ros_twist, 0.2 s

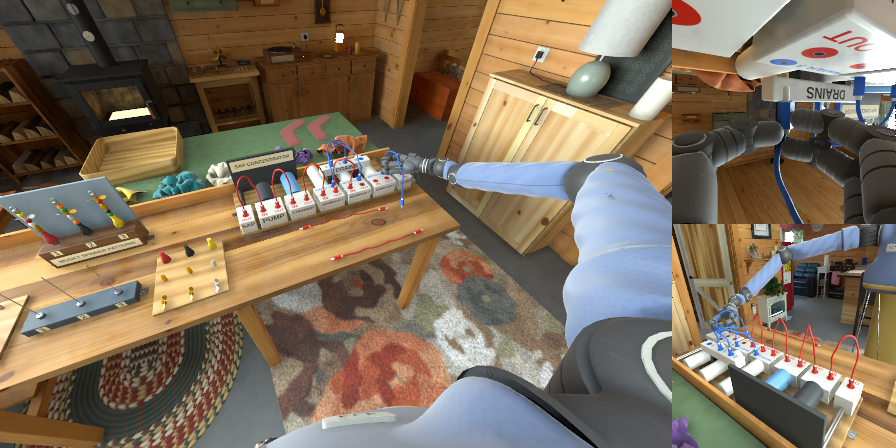R 1034 -510 139, 75 62 -24, -63 78 2, 1, tips 0 -12 159, 15 15 161, -15 8 158. Base. Head -16 46. Camera 121 -17 761, 67 -19 -71, -28 -96 0

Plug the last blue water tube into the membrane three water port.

twist: {linear: {x: 0.001, y: -0.016, z: -0.039}, angular: {x: 0.33, y: -0.17, z: -0.02}}
gripper: {position: 0.000}
thumb: {thumb_x: 0.000, thumb_y: -0.005, thumb_z: 0.012}
index: {index_x: 0.000, index_y: 0.004, index_z: 0.006}
middle: {middle_x: 0.000, middle_y: 0.002, middle_z: 0.008}
cmd_vel: {linear: {x: 0.000, y: 0.000}, angular: {z: 0.00}}
head: {pan: 0.00, tilt: 0.00}
